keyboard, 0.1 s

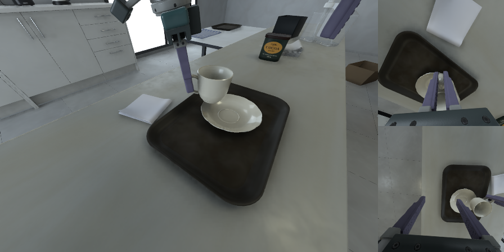R 162 15 109, 0 100 0, -76 0 65, 80. L 0 150 282, 19 98 3, -13 0 99, 12. Camera 240, 0 72 69, 100 0 0

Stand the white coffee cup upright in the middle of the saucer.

L> d11 f6 s4 e1 x12
